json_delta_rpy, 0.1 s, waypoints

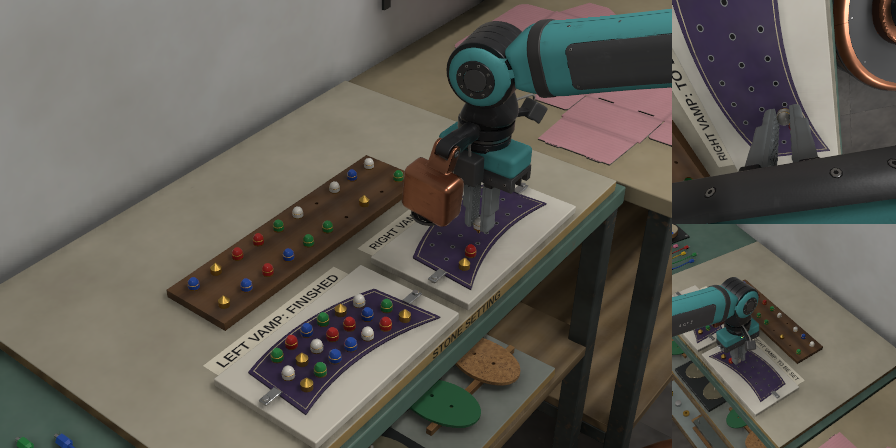R 434 208 874, 0 0 -100, -94 -33 0, 13. Camera -405 901 1648, 70 -40 -59, -51 -86 -3

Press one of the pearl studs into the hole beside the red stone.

{"arm": {"position": {"x": -0.9, "y": 0.9, "z": -14.2}, "rotation": {"roll": -0.2, "pitch": 0.1, "yaw": 0.0}, "grip": 0.00}}
